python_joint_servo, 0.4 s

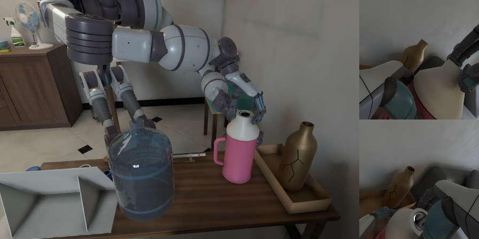R joints 119 6 -100 90 47 -75 87, 753 233 305, 1 -1 -100, 99 11 1, 74, tips 21 11 153, 30 104 155, 6 105 154. L joints 37 48 -30 104 -20 -17 144, 745 246 185, 55 -77 -33, -81 -58 0, 110, tips 21 9 153, 29 -122 155, 5 -121 155. Torso joints 335. Camera 1177 -389 696, -70 51 -50, 60 80 -2
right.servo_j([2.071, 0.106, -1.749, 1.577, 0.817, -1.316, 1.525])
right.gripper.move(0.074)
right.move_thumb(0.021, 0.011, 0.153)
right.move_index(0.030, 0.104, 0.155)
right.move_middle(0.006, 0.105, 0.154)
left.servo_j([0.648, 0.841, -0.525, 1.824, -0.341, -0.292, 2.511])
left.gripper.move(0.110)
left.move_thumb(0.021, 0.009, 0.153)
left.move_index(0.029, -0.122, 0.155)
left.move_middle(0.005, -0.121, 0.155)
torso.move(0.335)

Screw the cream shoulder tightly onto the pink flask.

right.servo_j([2.097, 0.218, -1.770, 1.569, 1.061, -0.846, 0.784])
right.move_thumb(0.022, 0.011, 0.153)
right.move_index(0.030, 0.105, 0.154)
left.servo_j([0.648, 0.841, -0.524, 1.826, -0.341, -0.293, 2.511])
left.gripper.move(0.096)
left.move_thumb(0.022, -0.027, 0.157)
left.move_index(0.029, -0.095, 0.157)
left.move_middle(0.006, -0.106, 0.155)
torso.move(0.333)
